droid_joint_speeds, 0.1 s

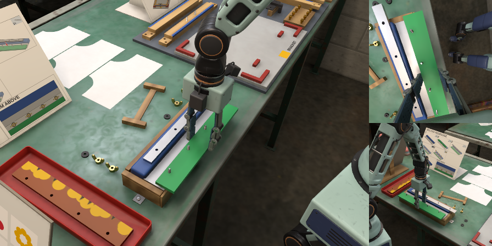R joints -2 28 21 123 -19 32 109, 401 134 900, -1 0 -100, -95 -30 1, 49. Torso joints 385. Base. Camera 12 571 1520, 51 -49 -70, -65 -75 5

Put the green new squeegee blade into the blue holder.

[-0.04, 0.05, -0.04, 0.01, -0.04, -0.07, 0.03, 0.71, 0.000, 0.000, 0.000, 0.00]
